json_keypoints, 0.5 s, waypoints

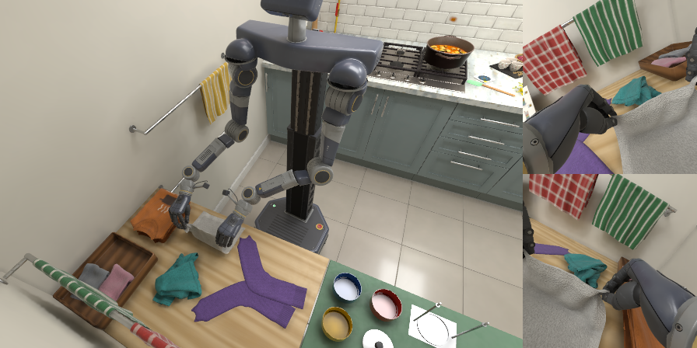R 585 -252 883, 41 28 -87, 89 9 45, 0, tips 15 38 125, 20 51 126, 4 53 126, -13 47 122, -28 48 109. L 566 -67 883, 46 -20 -87, -89 -9 -45, 0, tips 14 -40 125, 20 -53 126, 3 -49 127, -13 -47 122, -27 -49 109. Base. Camera 892 408 1899, -54 -38 -75, -52 85 -6
{"right": {"points": [535.1, -285.8, 986.6, 575.7, -253.2, 878.0, 593.5, -251.5, 887.0], "thumb": [15.2, 37.7, 125.0], "index": [19.8, 51.1, 125.8], "middle": [4.0, 53.0, 126.2], "ring": [-12.9, 46.5, 121.7], "little": [-28.1, 48.5, 109.3]}, "left": {"points": [511.4, -42.8, 987.1, 557.4, -67.8, 878.6, 575.1, -66.0, 887.6], "thumb": [14.4, -39.5, 125.2], "index": [19.6, -52.9, 126.1], "middle": [2.7, -48.8, 126.5], "ring": [-12.7, -47.2, 121.8], "little": [-27.5, -48.9, 109.4]}, "base": [0.0, 0.0, 0.000]}

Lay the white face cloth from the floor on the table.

{"right": {"points": [430.0, -294.1, 944.3, 481.3, -259.8, 840.9, 498.1, -258.2, 851.7], "thumb": [17.7, 61.9, 115.2], "index": [19.4, 37.4, 120.5], "middle": [4.6, 45.4, 122.5], "little": [-28.0, 48.5, 109.3]}, "left": {"points": [406.6, -49.7, 945.3, 463.1, -73.6, 841.7, 479.9, -72.0, 852.4], "thumb": [17.1, -65.2, 114.7], "index": [19.5, -38.5, 120.2], "middle": [4.5, -40.3, 121.8], "ring": [-12.7, -47.1, 121.8], "little": [-27.5, -48.4, 109.3]}}
